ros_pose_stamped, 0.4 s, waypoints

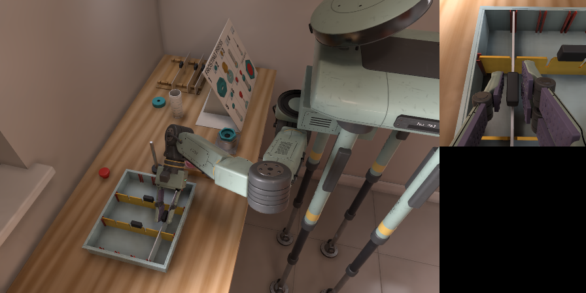R 562 328 56, 0 76 -65, 100 0 0, 20. Base. Camera 289 761 910, 16 -65 -74, -97 -24 0
pose: {position: {x: 0.5624, y: 0.3281, z: 0.0562}, orientation: {x: -0.641, y: -0.643, z: -0.298, w: 0.297}}
gripper: {position: 0.0201}
base: {forward: 0.0000, left: 0.0000, turn_left: 0.000}

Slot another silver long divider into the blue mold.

pose: {position: {x: 0.5679, y: 0.3112, z: 0.1457}, orientation: {x: -0.694, y: -0.585, z: -0.322, w: 0.269}}
